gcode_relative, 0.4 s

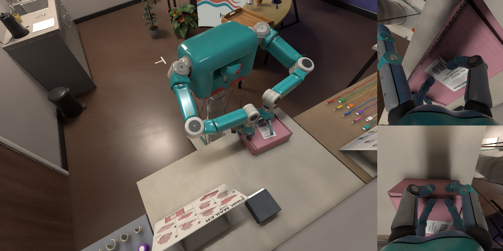R 403 -84 89, 1 1 -100, -64 77 0, 30, tips 0 -21 123, 22 0 123, 0 22 123, -22 0 123. L 399 58 98, 4 -1 -100, 27 96 0, 34, tips 0 24 111, 97 0 108, 0 -24 111, -96 0 108. Base. Camera 765 -564 1035, -53 21 -82, 51 85 -11

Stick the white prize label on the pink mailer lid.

T1 G91 G1 X0.0 Y0.0 Z0.0 A0.0 B0.0 C0.0 S29.1
T2 G91 G1 X-0.1 Y-3.8 Z-3.5
